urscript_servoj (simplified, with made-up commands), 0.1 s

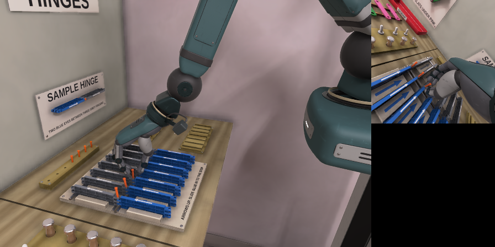R joints -25 39 122 -18 0, 512 229 65, 0 0 -100, 90 43 0, 15, tips 15 32 124, 24 62 125, 7 62 125. Torso joints 635. Base. Camera 215 647 414, 34 -85 -41, -92 -39 4
servoj([-0.4394, 0.6787, 2.1347, -0.3214, -0.0029])
rq_move(215)
set_thumb([0.015, 0.032, 0.124])
set_index([0.024, 0.062, 0.125])
set_middle([0.007, 0.062, 0.125])
set_torso([0.635])
set_base([0.000, 0.000, 0.0000])

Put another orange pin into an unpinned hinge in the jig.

servoj([-0.4299, 0.6597, 2.1064, -0.2735, 0.0000])
rq_move(214)
set_base([0.000, 0.000, -0.0001])
